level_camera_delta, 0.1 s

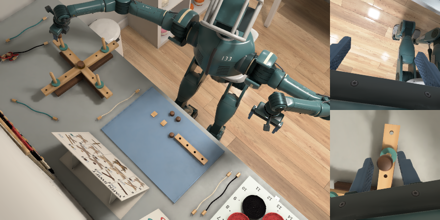R -509 1384 1121, -32 93 16, 46 1 89, 42. L 472 1340 610, 0 100 1, -82 0 57, 110. Base. Camera 2370, 3 89 45, 100 -3 0

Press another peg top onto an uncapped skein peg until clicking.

R500500500 B500500500
